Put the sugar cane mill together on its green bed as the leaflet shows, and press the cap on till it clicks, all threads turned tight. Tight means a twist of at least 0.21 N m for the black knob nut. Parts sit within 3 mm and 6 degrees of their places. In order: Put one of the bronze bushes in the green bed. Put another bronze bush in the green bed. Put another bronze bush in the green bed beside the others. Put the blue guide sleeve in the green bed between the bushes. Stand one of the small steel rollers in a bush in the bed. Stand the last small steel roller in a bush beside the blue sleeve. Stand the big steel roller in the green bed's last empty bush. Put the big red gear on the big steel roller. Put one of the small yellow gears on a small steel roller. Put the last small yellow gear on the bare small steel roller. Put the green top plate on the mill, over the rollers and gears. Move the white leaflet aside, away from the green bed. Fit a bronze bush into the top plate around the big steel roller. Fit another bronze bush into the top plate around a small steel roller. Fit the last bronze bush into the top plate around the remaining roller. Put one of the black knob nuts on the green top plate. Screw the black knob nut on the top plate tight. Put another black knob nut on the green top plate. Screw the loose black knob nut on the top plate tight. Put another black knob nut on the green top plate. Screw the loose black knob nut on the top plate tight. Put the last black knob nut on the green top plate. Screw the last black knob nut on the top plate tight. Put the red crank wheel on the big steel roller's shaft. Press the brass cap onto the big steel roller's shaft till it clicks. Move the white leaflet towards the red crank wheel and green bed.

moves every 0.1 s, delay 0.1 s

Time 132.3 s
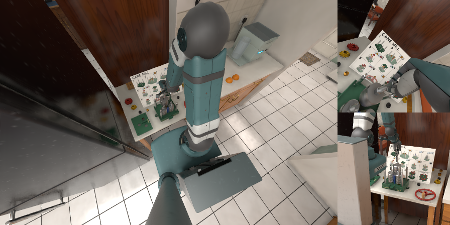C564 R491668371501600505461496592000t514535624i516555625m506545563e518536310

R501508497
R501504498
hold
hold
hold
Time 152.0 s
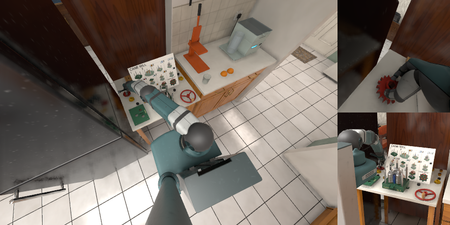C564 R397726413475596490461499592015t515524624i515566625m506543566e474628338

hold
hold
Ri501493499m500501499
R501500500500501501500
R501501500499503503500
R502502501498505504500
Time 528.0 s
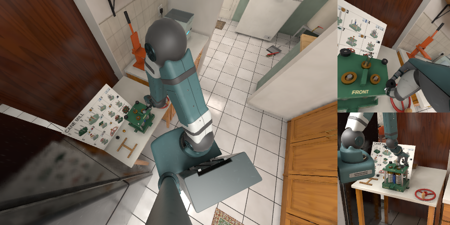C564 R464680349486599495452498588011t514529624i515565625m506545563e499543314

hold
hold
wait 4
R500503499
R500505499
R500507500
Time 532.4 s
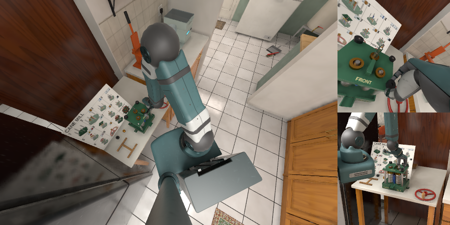C564 R463686349500600500435500576013t515527624i515566625m507544574e496547317

Rt500502500i501497499
Rt500507499i501493498m500500498
Rt501511497i502489496m500500497
Rt501510497
Rt501511497i502488497m500500497
Rm500500497
Rm500500497
Rm500500497
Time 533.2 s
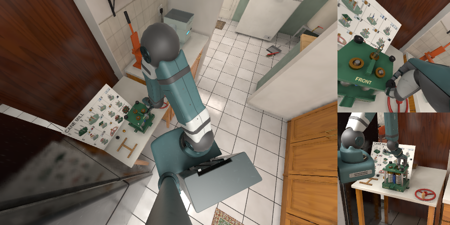C564 R463686349500600500435500576011t515528624i516564625m507544569e496547317

hold
Rm500500497
hold
Rm500500497
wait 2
Rt501506498i501494498m500500502
Rt500496500i500504500m500500503
Rt498495500i501505500m500500504
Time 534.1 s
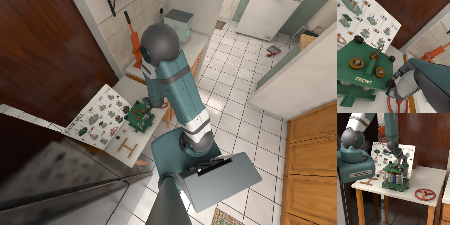C564 R463686349500600500435500576011t515528624i516565625m507544565e496547317

Rt493497500i507503500m500500503
Rt487502500i512498500m500500503
Rt485507500i514493500
Rt490508500i510492500m500500502
Rt498510500i502491499
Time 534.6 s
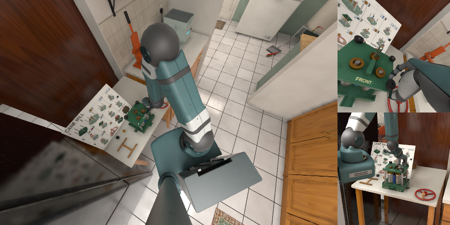C564 R463686349500600500435500576013t503527624i527566626m507544569e496547317

Rt506512499i495488497
Rt510513498i492487496m500500501
Rt511508499i494491497
Rt511507499m500500501
Rt512507499i495492497
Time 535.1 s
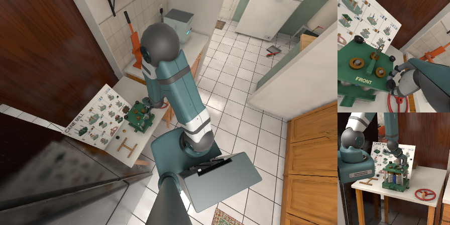C564 R463686349500600500435500576002t502534624i528558625m507544571e496547317

Rt512508498i494492496
Rt513509497i493492496
R501500500t513510497i493491496m500500501
Rt513511496i494489496
Rt511513496i495488496
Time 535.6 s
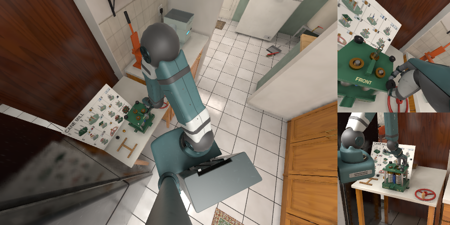C564 R463686349500600500435500576009t509529624i521563626m507544572e496547317

Rt510514496
Rt504499500i498501500
Rt502496499i499504500
Ri500504500
Rt496497500i504502500
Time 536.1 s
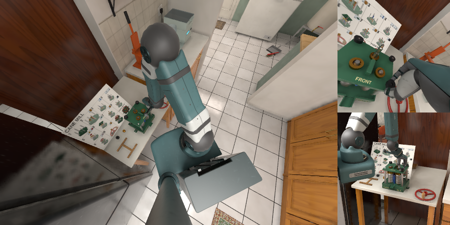C564 R463686349500600500435500576013t516527624i515566626m507544572e496547317

Rt489501500i511499500
Rt484505500i515495500
Rt485508500i513493500
Rt493509500i506492499
Rt503511500i498489498
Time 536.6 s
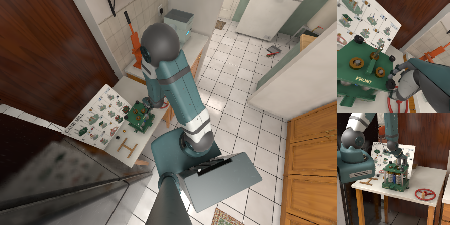C564 R464686349500600500435500576009t500529624i531563626m507544572e496547317

Rt510513499i493487497
Rt512508499
Ri494490497
Rt511508498i494491496
Rt511508498i493491496
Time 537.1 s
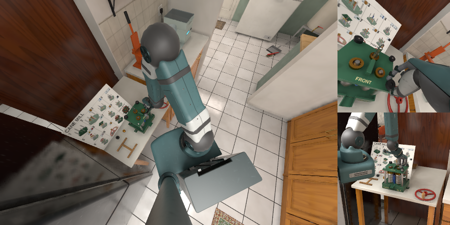C564 R463686349500600500435500576003t502533624i529559626m507544572e496547317

Rt513509497i493491495
Rt513510497i493490496
Rt514511497i494489496
Rt513512496i495488496
Rt511514496i496487496
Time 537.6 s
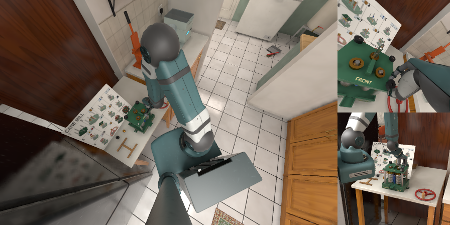C564 R463686349500600500435500576010t508529624i521563626m507544572e496547317

Rt506500499i496500499
Rt503498500i498502500
Rt501496500i499504500
Rt498497500i502502500
Rt491499500i507500500
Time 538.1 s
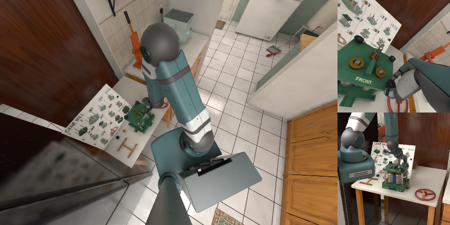C564 R463686349500600500435500576016t517525624i515568626m507544572e496547317

Rt485504500i513496500
Rt484507500i515493500
Rt490509499i510492499
Rt499510499i501490498
Rt507513499i494488497
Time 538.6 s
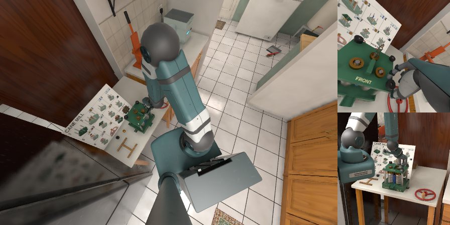C564 R464686349500600500435500576008t500530624i531562626m507544572e496547317

Rt510513498i492487496
Rt511508499i494491497
Rt512507499
Rt512507498i494491496
Rt513509498i494491496
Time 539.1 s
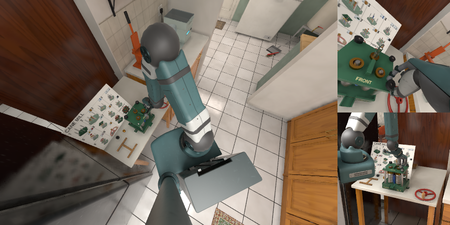C564 R463686349500600500435500576004t503532624i528559626m507544572e496547317

Rt513510497i493491496
Rt512511497i493490496
Rt512512496i494489496
Rt511513496i496488496
Ri498487496
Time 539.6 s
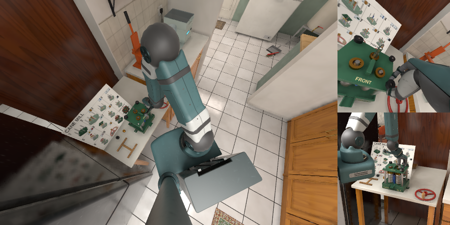C564 R463686349500600500435500576010t511529624i519564626m507544572e496547317

Rt504498500i498502500
Rt502495500i498505500
Rt500495500
Rt494497500i505502500
Rt487502500i512498500
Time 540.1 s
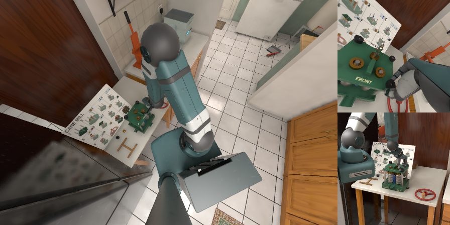C564 R464686349500600500435500576016t517525624i515568626m507544572e496547317

Rt484506500i516494500
R500501500t487509499i512492499
Rt496510499i504491499
R500500500t505512499i497489498
Rt510513499i493487497
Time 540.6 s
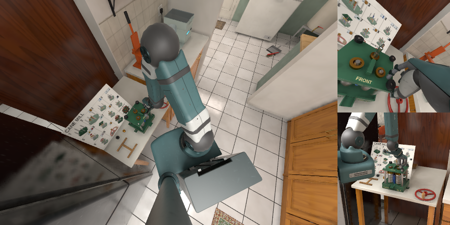C564 R463686349500600500435500576005t499532624i531561625m507544572e496547317

Rt511508499i494491497
Rt511507499
Ri494492496
Rt512508498i494492496
Rt513509497i493491496
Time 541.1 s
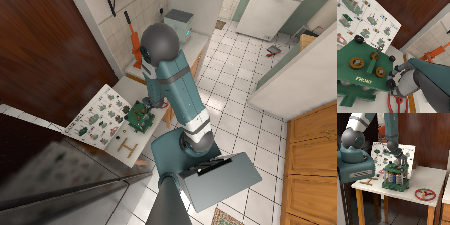C564 R463686349500600500435500576003t503533624i528559625m507544572e496547317

Rt513510497i493491496
Rt513511496i493489496
Ri494488496
Rt510513496
Rt505499500i498501500
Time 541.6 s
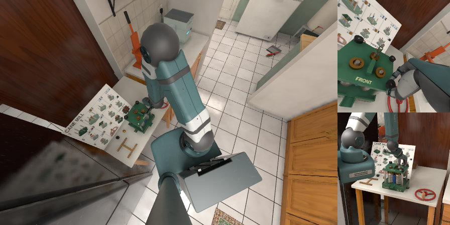C564 R463686349500600500435500576010t512529624i518564626m507544572e496547317

Rt503497500i499503500
Rt502496500i500504500
Rt497497499i503503499
Rt490499500i509500500
Rt484504500i514496500
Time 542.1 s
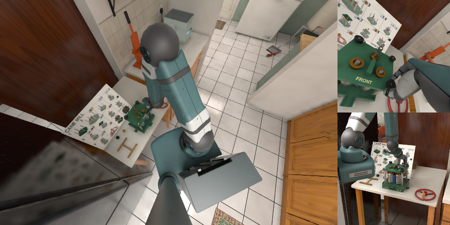C564 R463686349500600500435500576016t515524624i517568625m507544572e496547317

Rt484507500i514493500
Rt492509499i508492499
Rt501511499i499490498
Rt509513499i494487497
Rt510512499i493487497
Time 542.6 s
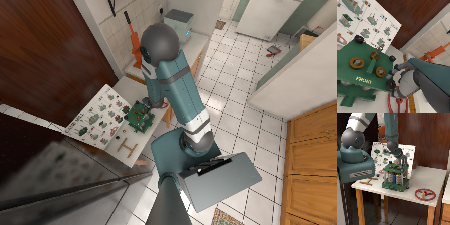C564 R463686349500600500435500576004t500533624i531560625m507544572e496547317

Rt511508499i494490497
Rt511508499i494491497
Rt511508498i493491496
Rt512508498i493491496
Rt513509497i493491496
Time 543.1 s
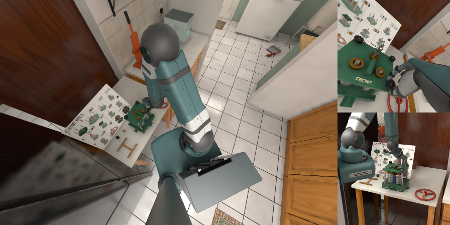C564 R463686349500600500435500576004t503532624i527560626m507544572e496547317

Rt513511496i493489495
Rt513512496i494488496
Rt512513496
hold
Rt504498500i499501500
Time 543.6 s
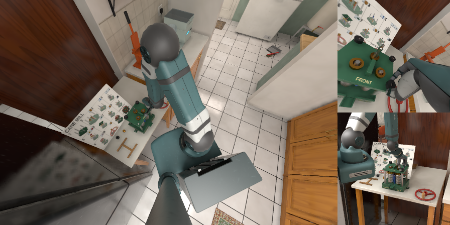C564 R463686349500600500435500576011t513528624i516565626m507544572e496547317

Rt502495499i499504499
Rt499496499i500504499
Rt492498500i506501500
Rt486503500i513497500
Rt483507500i515493500
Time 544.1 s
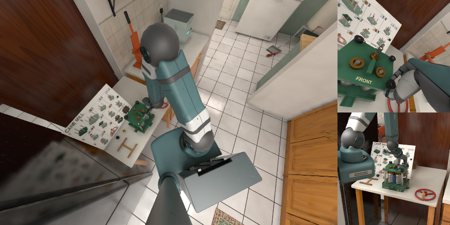C564 R463686349500600500435500576017t515524624i517569625m507544572e496547317

Rt489509500i511492500
Rt497510500i502491499
Rt506512499i495488497
Rt510513498i492487496
Rt512508499i494490497
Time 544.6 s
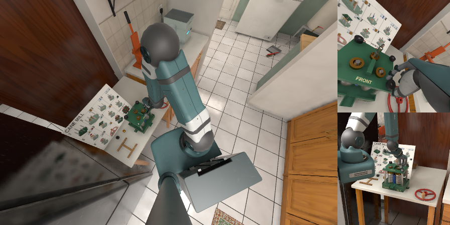C564 R463686349500600500435500576002t501534624i530558625m507544572e496547317

Ri494491497
Rt512508498i494491496
Rt512509498i494491496
Rt512510497i493490496
Rt512511497i493490496
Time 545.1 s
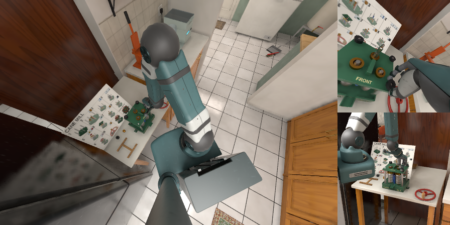C564 R463686349500600500435500576007t505530624i525561626m507544572e496547317

Rt512512496i493489496
Rt511514496
Ri498487496
Rt503499500i498501500
Rt502496499i499504499
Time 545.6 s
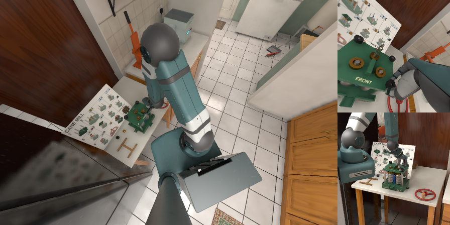C564 R463686349500600500435500576011t515528625i516564626m507544572e495547317

Rt501496499i499504499
Rt496497499i504503499
Rt488500500i510499500
Rt484505500i515495500
Rt485508500i513492500
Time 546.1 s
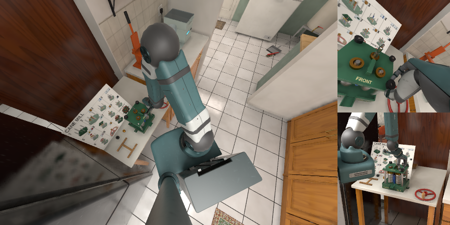C564 R463686349500600500435500576017t512524624i519568625m507544572e496547317

Rt494509500i506492500
Rt503511500i498489499
Rt509513499i493487497
Rt512509499
hold
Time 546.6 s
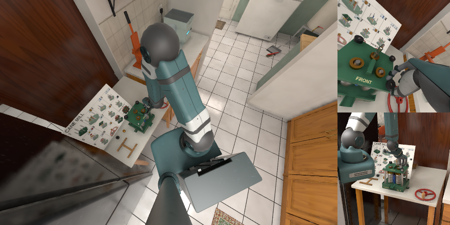C564 R463686349500600500435500576001t501534624i529557625m507544572e496547317

Rt511507499i494492497
Rt511508498i493492496
Rt512509497i493492496
Rt513510497i494491496
Rt513511496i494489496
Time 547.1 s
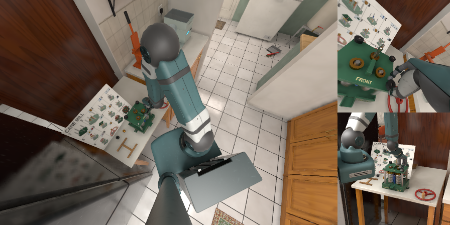C564 R463686349500600500435500576007t506531624i524561626m507544572e496547317

Rt512512496i495488496
Rt510513496i496488496
Rt505500500i497501500
R501500500t503497500i498503500
Rt502495500i499504500
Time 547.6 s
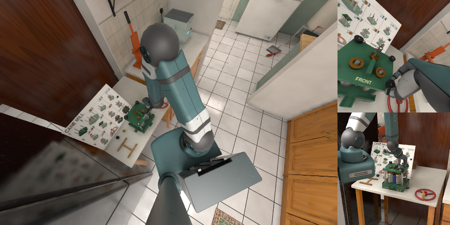C564 R463686349500600500435500576012t516528624i515565626m507544572e495547317

Rt498496499i501503499
Rt492499499i508501499
Rt485504500i513497500
R500500500t484508500i515493500
Rt490509500i510492500
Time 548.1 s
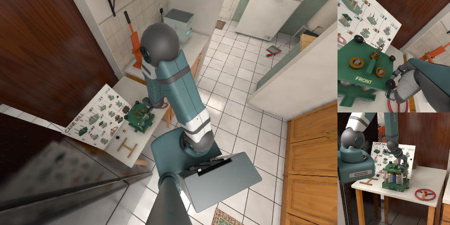C564 R463686349500600500435500576015t506526624i525567626m507544572e496547317

Rt499510500i501490499
Rt507512499i494488497
Rt510512498i492487496
Rt511508499i494491497
Rt511507499
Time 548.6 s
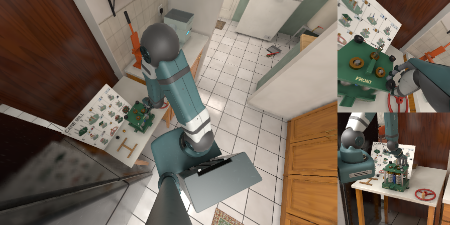C564 R463686349500600500435500576001t501535624i529558625m507544572e495547317

Rt512507498i494491496
Rt512508498i493491496
Rt513509497i493491496
Rt513511497i493490496
R501500500t513512496
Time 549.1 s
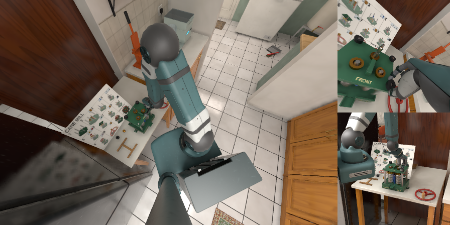C564 R463686349500600500435500576007t506530624i523562626m507544572e496547317

Rt512513496i496488496
hold
Rt504499500i497501500
Rt503496500i499504500
Rt500496500
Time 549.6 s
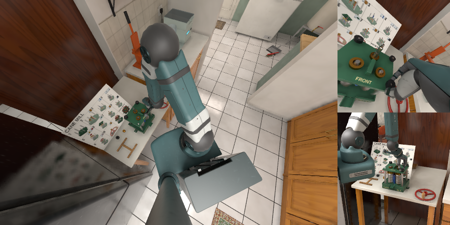C564 R463686349500600500435500576012t515528624i516565626m507544572e495547317

Rt495497499i505502499
Rt487501500i511498500
Rt484506500i515494500
Rt487509500i512492500
Rt496510499i505491499
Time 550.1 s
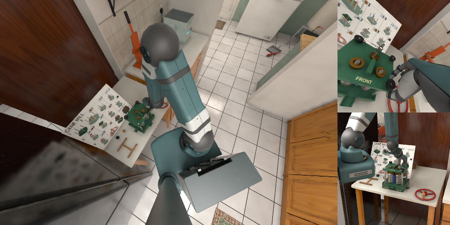C564 R463686349500600500435500576014t505525624i526566626m507544572e495547317

Rt505512499i497489498
Rt510513498i493487496
Rt511508500i493490497
Rt511508499
Ri493491496
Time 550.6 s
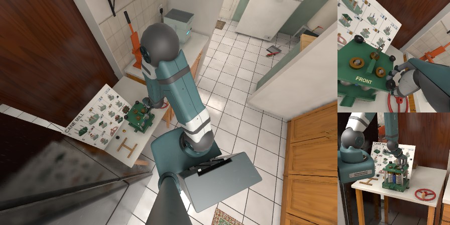C564 R463686349500600500435500576002t502534624i529558625m507544572e495547317

Rt512508498i493491496
Rt513509497i493490496
Rt513510496i493490495
Rt513512496i494489496
Rt512513496i495487496
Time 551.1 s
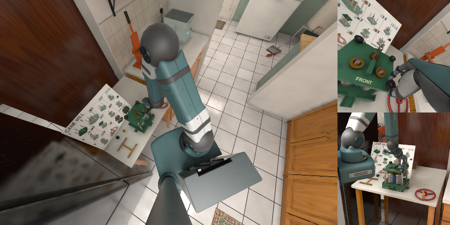C564 R463686349500600500435500576009t508529624i523563626m507544572e496547317

Ri497487496
Rt504500500i497500500
Rt501497499i498503499
Rt500496499i499504499
Rt497497499i503503499
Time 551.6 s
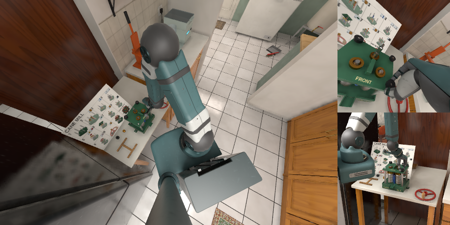C564 R463686349500600500435500576014t516526624i515567626m507544572e495547317

Rt490500500i509500500
Rt485504500i515496500
Rt484508500i514492500
Rt492509500i508491500
Rt501511500i499490499
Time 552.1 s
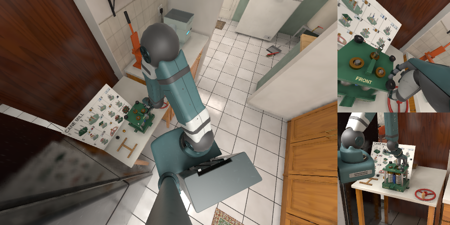C564 R463686349500600500435500576010t500529624i531563625m507544572e495547317

Rt509513499i494487497
Rt510512498i493488496
Rt511507499i494491497
Rt512507499i494492497
Ri493492497
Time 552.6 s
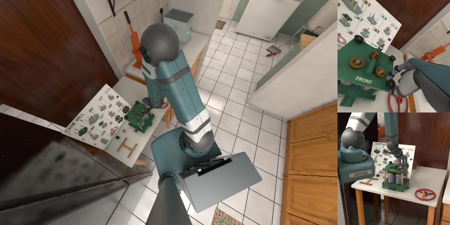C564 R463686349500600500435500576001t501535624i529558625m507544572e495547317

Rt512508498i493492496
Rt512510497i493491496
Rt513511496i494490496
Rt512512496i495488496
Rt511513496
